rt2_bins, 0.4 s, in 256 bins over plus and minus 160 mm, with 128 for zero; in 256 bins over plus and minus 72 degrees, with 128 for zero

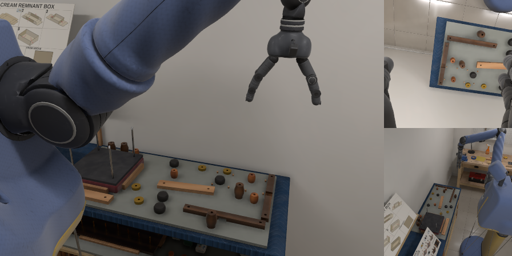R 462 -647 517, 0 0 -100, 0 100 0, 152, tips 0 -92 177, 15 90 178, -15 90 178. Base. Camera -422 -570 801, 89 18 -41, 21 -98 1

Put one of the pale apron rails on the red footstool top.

0 129 126 127 128 128 128 0 128 128 128 128 128 128 128 128 128 124 175 118
